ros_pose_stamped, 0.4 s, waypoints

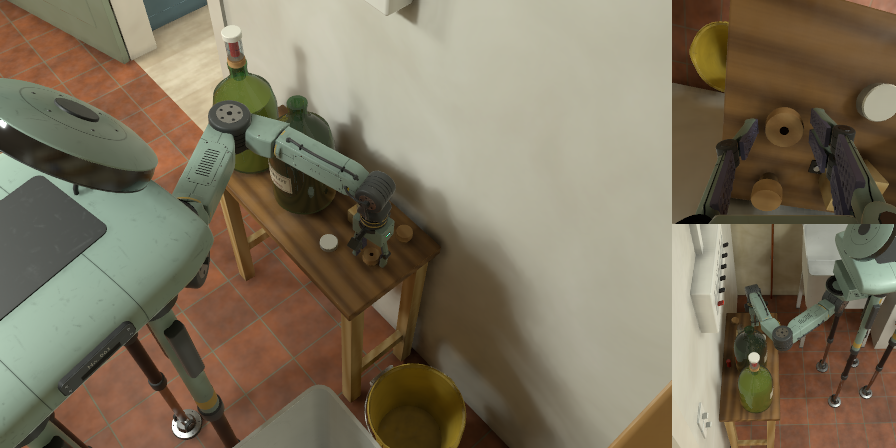R 623 -183 41, 0 0 -100, 0 100 0, 60. Base. Camera -79 -656 1365, 44 37 -82, 62 -78 -1
pose: {position: {x: 0.6234, y: -0.1825, z: 0.0411}, orientation: {x: -0.001, y: -1.000, z: -0.001, w: 0.001}}
gripper: {position: 0.0597}
base: {forward: 0.0000, left: 0.0000, turn_left: 0.000}

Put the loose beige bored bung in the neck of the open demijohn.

pose: {position: {x: 0.6233, y: -0.1826, z: 0.0413}, orientation: {x: 0.000, y: -1.000, z: 0.000, w: 0.000}}
gripper: {position: 0.0184}
